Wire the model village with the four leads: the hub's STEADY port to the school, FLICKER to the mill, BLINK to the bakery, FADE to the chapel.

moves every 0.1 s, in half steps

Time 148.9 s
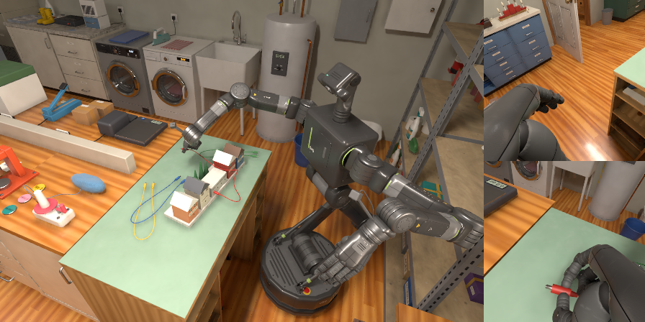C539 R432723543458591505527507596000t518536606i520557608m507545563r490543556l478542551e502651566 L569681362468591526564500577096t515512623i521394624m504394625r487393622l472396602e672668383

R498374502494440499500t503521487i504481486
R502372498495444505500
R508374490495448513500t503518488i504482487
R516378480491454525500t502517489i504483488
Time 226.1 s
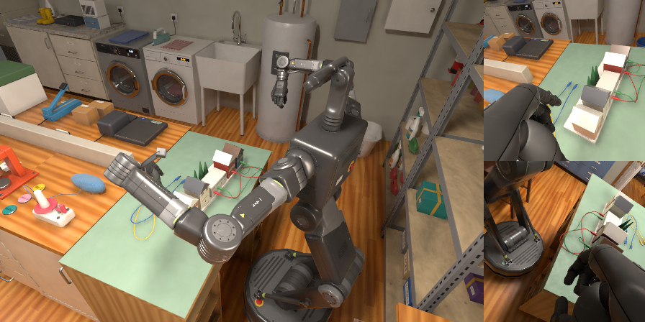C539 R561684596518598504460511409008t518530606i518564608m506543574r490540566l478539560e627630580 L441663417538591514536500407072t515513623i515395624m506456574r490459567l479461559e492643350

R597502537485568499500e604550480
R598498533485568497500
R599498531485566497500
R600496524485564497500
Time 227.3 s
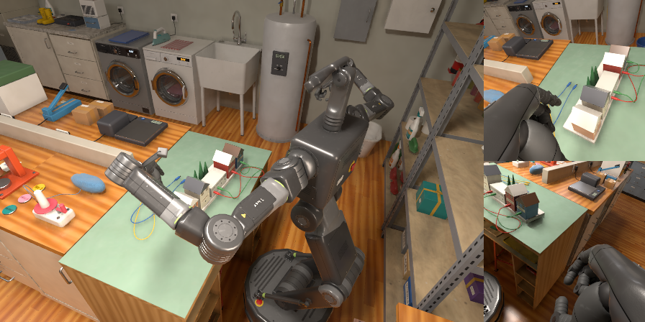C539 R617681606494592461401499512008t518530606i518564608m506543574r490540566l478539560e671662557 L442662416538591514536500407072t515513623i515395624m506456574r490459567l479461559e492643350

R504498501500504498500
R498498500
hold
hold
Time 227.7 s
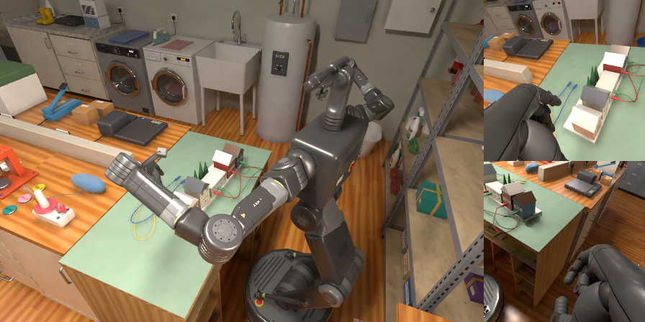C539 R618681606493592460401500515008t518530606i518564608m506543574r490540566l478539560e671662557 L442662417538591514536500407072t515513623i515395624m506456574r490459567l479461559e492643350

hold
hold
R493500504
hold
hold
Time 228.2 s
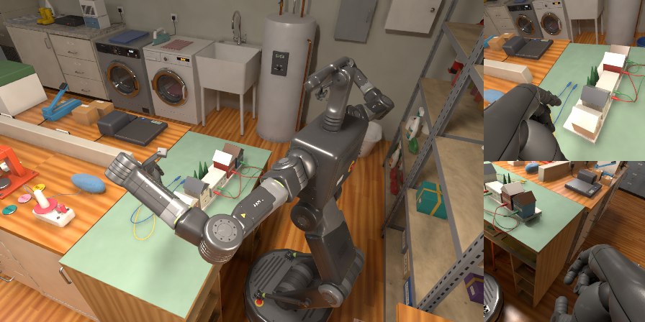C539 R618681606494592460401500515008t518530606i518564608m506543574r490540566l478539560e671661557 L442662417538591514536500407072t515513623i515395624m506456574r490459567l479461559e492643350

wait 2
L496500501
L494504501498500502500
L488510501497500507500
L482516500494500512500
L473522500493500516500
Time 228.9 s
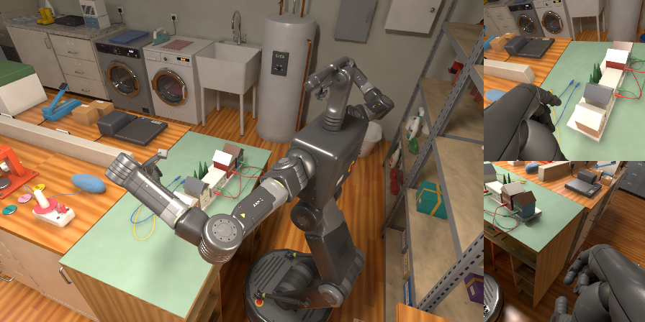C539 R618681606494592460401500515008t518530606i518564608m506543574r490540566l478539560e671662557 L440664416534593513536500407072t515513623i515395624m506456574r490459567l479461559e492643350

L467528501493500522500
L461532499490502527500
L456534496487504532500
L450538495483506535500
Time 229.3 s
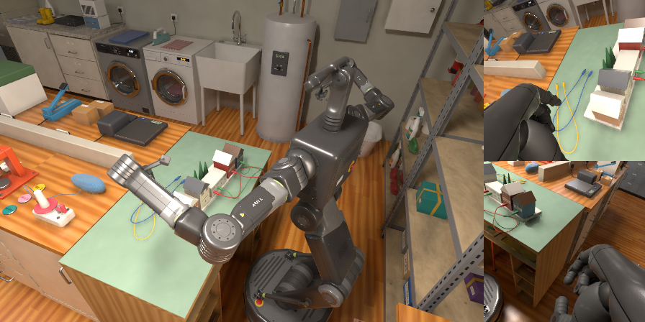C539 R618681606494592460401500515008t518530606i518564608m506543574r490540566l478539560e671662557 L432671416517598506535500406072t515513623i515395624m506456574r490459567l479461559e492643350

L443538492482506539500
L436538490480510546500
L432536489477514550500
L428532490472518556500
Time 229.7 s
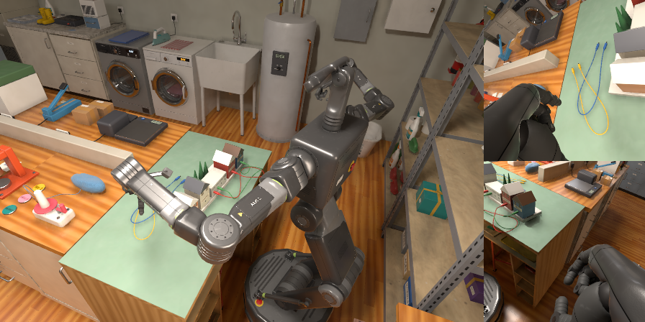C539 R618681606494592460401500515008t518530606i518564608m506543574r490540566l478539560e671662557 L418678413486599492529496404072t515513623i515395624m506456574r490459567l479461559e491644351

L426524490468520559500
L424516493465526561500
L426508498462530566500
L427498504458536569500
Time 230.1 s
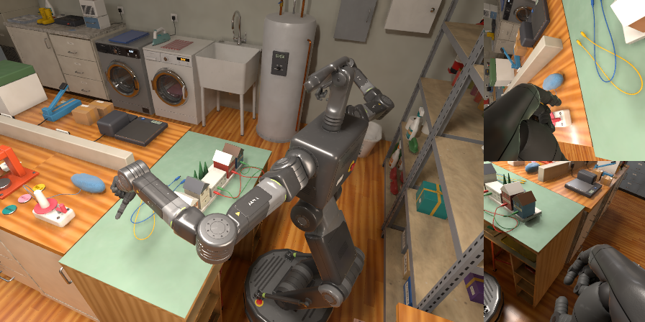C539 R618681606494592460401500515008t518530606i518564608m506543574r490540566l478539560e671662557 L404682411450584478518485403072t515513623i515395624m506456574r490459567l479461559e490645352

L431488514456540569500
L436474525455542572500
L441464538455542574500
L448452551459540571500
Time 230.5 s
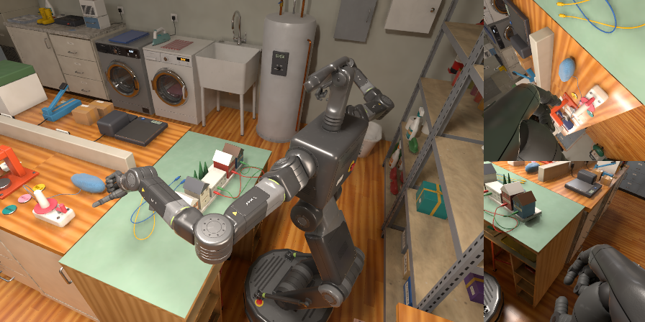C539 R618681606494592460401500515008t518530606i518564608m506543574r490540566l478539560e671662557 L387675415409535479505458409072t515513623i515395624m506456574r490459567l479461559e488647353

L455442562461538570500
Re502500500 L461432570467536569500e476514522
L471426578470534566500e473510525
L481422586472534566500e471510527
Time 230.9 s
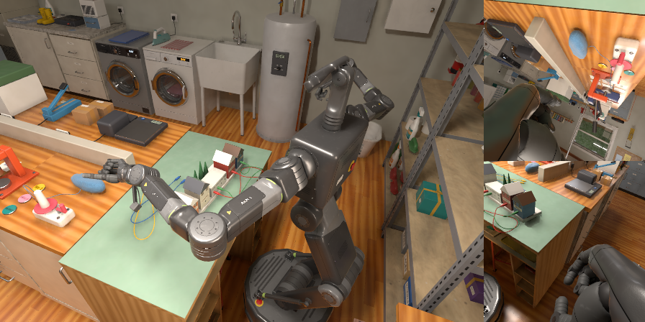C539 R618681606494592460401500515008t518530606i518564608m506543574r490540566l478539560e671661557 L379660430401485501508440421072t515513623i515395624m506456574r490459567l479461559e483650358

L495432595470536564500e470512531
L509436603467538563500e471508533
L522442608465540563500e471506535
L535456611463542562500
